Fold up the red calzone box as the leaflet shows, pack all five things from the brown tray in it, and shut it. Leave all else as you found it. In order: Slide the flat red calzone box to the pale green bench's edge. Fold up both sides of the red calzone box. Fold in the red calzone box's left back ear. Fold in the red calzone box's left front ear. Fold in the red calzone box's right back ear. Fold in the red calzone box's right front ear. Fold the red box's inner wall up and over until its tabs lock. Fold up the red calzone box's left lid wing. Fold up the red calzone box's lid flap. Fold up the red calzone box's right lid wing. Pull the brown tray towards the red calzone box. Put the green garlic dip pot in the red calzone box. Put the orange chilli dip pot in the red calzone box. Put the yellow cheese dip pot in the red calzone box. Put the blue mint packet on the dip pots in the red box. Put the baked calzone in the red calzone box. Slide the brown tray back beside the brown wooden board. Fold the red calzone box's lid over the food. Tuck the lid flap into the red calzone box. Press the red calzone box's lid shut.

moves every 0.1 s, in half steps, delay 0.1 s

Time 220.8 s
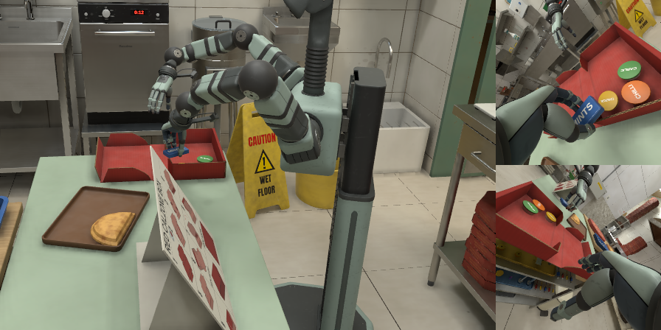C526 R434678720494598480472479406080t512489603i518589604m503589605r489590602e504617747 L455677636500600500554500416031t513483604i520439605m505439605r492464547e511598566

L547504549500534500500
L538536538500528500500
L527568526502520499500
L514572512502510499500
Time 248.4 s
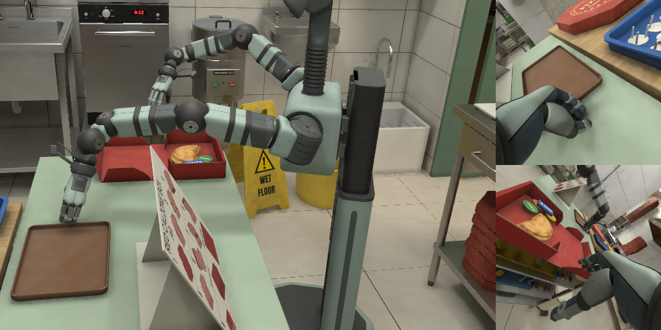C526 R434678720494598480472479406080t512489603i518589604m503589605r489590602e504617747 L390697567465593513487482597014t512474604i517447605m503448605r490447602e471637600

L502500441498494501500m500499500
L506500450497494499500
L507500461
L507494477500498500500
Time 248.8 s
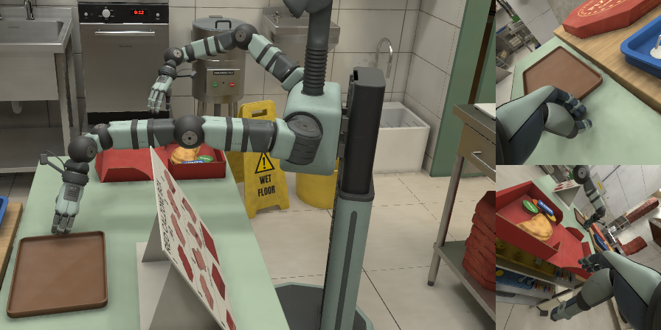C526 R434678720494598480472479406080t512489603i518589604m503589605r489590602e504617747 L389697554465593509482484597014t512474604i517447605m504448605r490447602e470646596

L503468505
L498440532m500499500
L495422542
L496418537
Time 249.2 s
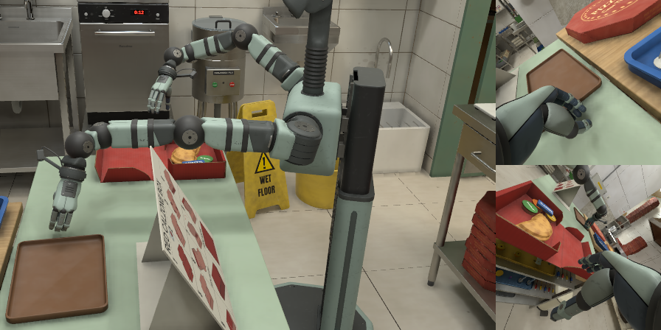C526 R434678720494598480472479406080t512489603i518589604m503589605r489590602e504617747 L389691555465593509481483597014t512474604i517447605m504447605r490447602e470644597

L499416533
L499424531m500501500
L501452518
L506482506
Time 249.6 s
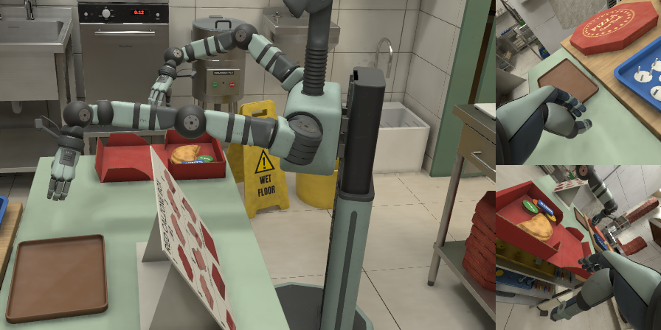C526 R434678720494598480472479406080t512489603i518589604m503589605r489590602e504617747 L387674563465593509482483597015t512474604i517447605m504447605r490447602e470638600

L507498500500500500500
hold
L505500501m500499500
L509498507499506503500
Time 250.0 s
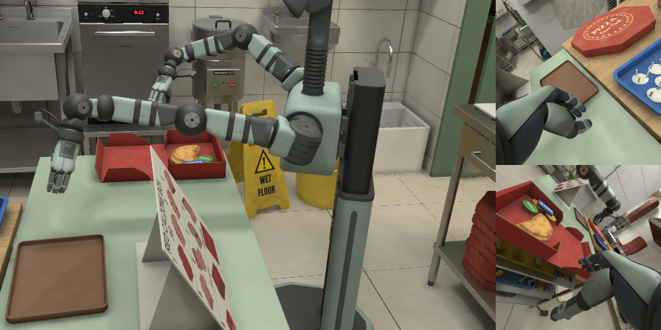C526 R434678720494598480472479406080t512489603i518589604m503589605r489590602e504617747 L387672564465593509481484597014t512474604i517447605m504448605r490447602e470637600

L516498516498514504500t500502500i500498500m500498500r500498500e500492521
L523498528495522503500e500498523
L528498537492528502500e496516525
L533500529493522500500e498516524
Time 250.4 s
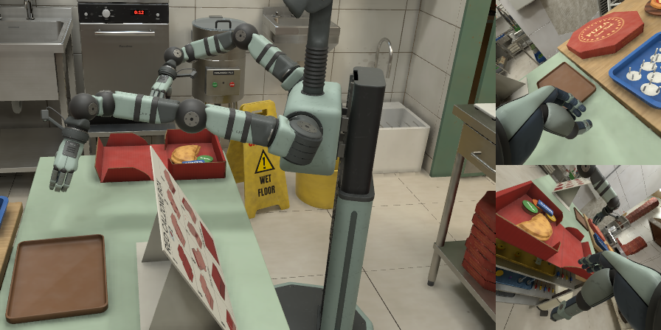C526 R434678720494598480472479406080t512489603i518589604m503589605r489590602e504616747 L388671567464593511491485598017t512475604i517446605m504446605r490446602e471636603

L529506511495508496500e501496509
L516504500498502497500e508470493
Le510456482
L507498500e513454479
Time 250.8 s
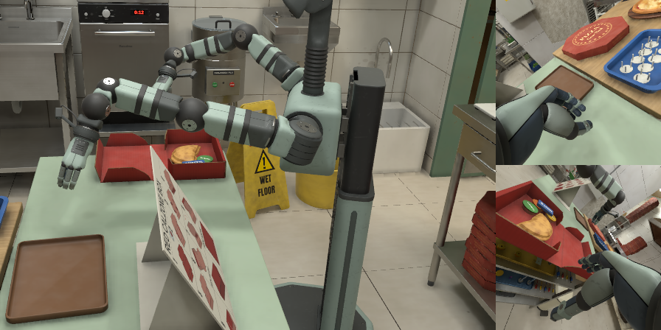C526 R434678720494598480472479406080t512489603i518589604m503589605r489590602e504617747 L392672570466593511500488599018t512476604i517445605m504446605r490445602e471633604

Le512460481
Le512466486
Le512470493
Le511478498
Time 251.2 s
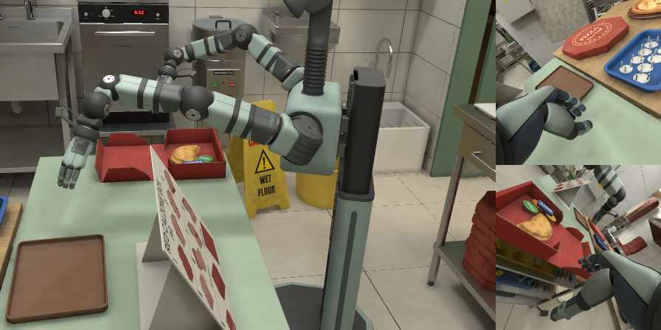C526 R434678720494598480472479406080t512489603i518589604m503589605r489590602e504617747 L392671570466593511500488599018t512476604i517445605m504446605r490445602e474626601

L506500499e508480502
L510500501500504500500t500501500i500499500m500499500r500499500e512472497
L523500516496516500500e531446482
L538498533491530501500t500502500i500498500m500498500r500498500
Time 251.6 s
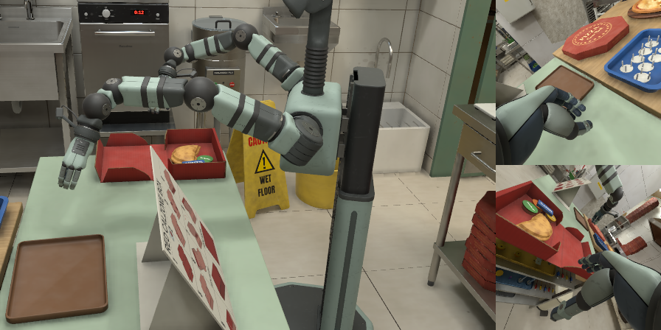C526 R434678720494598480472479406080t512489603i518589604m503589605r489590602e504617747 L393672571466593512502489599019t512476604i517445605m504445605r490445602e479615598

L544496544491536501500
L544498544491538501500t501503500i500498500m500497500r500498500
L541500543491536501500m500498500
L541500543491536501500i500498500m500497500r500498500
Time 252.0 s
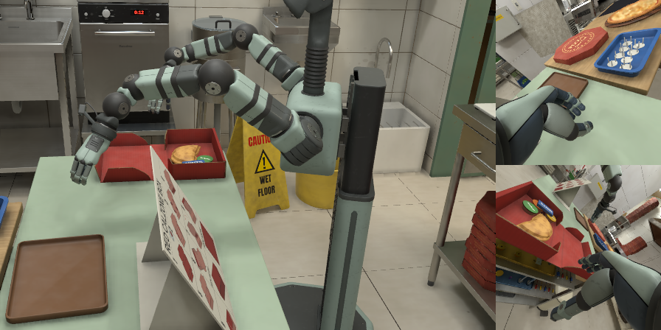C526 R434678720494598480472479406080t512489603i518589604m503589605r489590602e504617747 L402671580469594514528495596023t512479604i517443605m504443605r490443602e490603591

L541500543492536502500t500502500i500498500
L541498543492536502500t500502500i500497500m500498500r500497500
L540498541491536501500
L540498541491536501500t500503500i500498500m500498500r500497500
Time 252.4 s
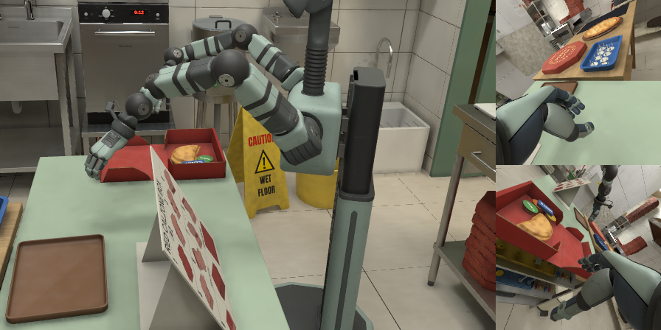C526 R434678720494598480472479406080t512489603i518589604m503589605r489590602e504617747 L409671588471594516550501587027t513480604i517441605m504441605r490441602e496598587

L540500541491536501500
L540500541491536501500i500498500m500498500r500498500
L539498542491536501500t500502501m500498500
L539498542493534500500t500502501i500498500m500498500r500498500
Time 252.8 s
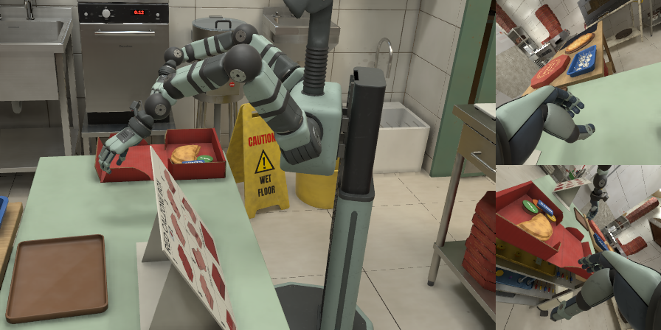C526 R434678720494598480472479406080t512489603i518589604m503589605r489590602e504617747 L417671598474595516571507570032t513483604i517439605m503439605r490438602e503593584

L540498541493534500500t500502500i500498500m500498500
L540500541491536501500i500498500m500498500r500498500
L540500541491536501500t500502500i500498500m500498500r500498500
L541498543491536501500
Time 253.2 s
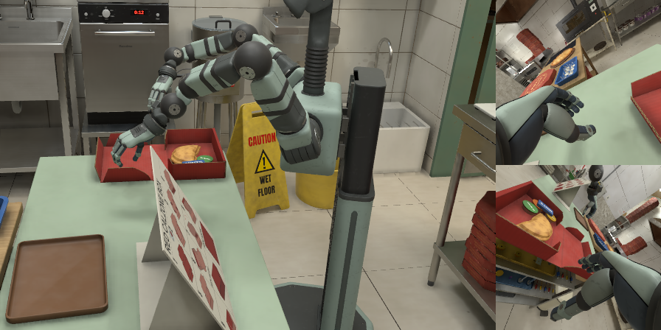C526 R434678720494598480472479406080t512489603i518589604m503589605r489590602e504617747 L425671607478596516586511549036t512485604i518436605m503436605r490436602e509591582

L540498544492536502500t500503500i500498500m500498500r500498500
L539500542492536502500i500498500
L538500541491536501500t500502500i500497500m500498500r500498500e510502482
L540498541491536501500i500498500
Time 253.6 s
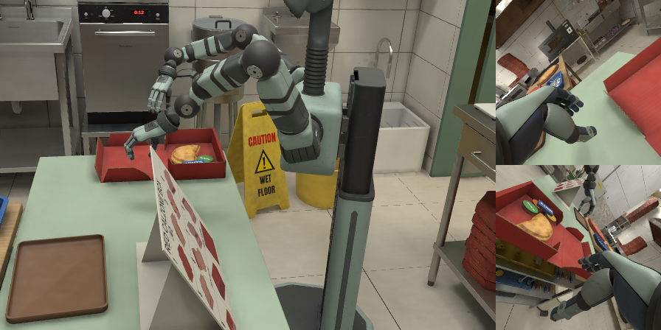C526 R434678720494598480472479406080t512489603i518589604m503589605r489590602e504617747 L434671617481597515597516520041t512488604i518434605m503434605r490434602e514590578

L541498543493534500500t500502500i500498500m500497500r500497500
L540498544491534501500m500498500e500508479
L540498544491536501500t500503500i500498500m500497500r500497500e492518470
L539500542491536501500e487520470
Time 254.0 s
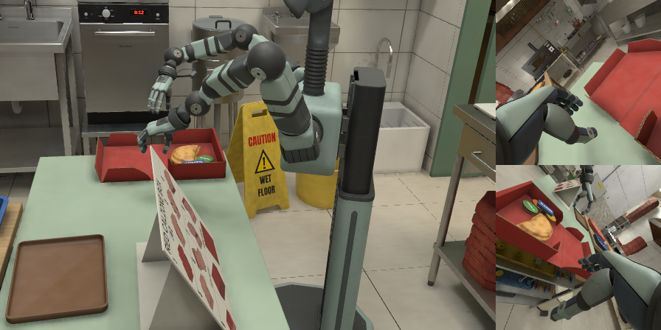C526 R434678720494598480472479406080t512489603i518589604m503589605r489590602e504617747 L442671626484598513599517497045t512489604i518432605m503432605r490431602e515590576

L539500540491536501500t500503500i500497500m500498500r500498500e486518476
L540500541491536501500i500498500e485518479
L540498544491536501500t501503500i500497500m500498500r500498500e483520482
L540498544491536501500m500498500r500498500e479520487
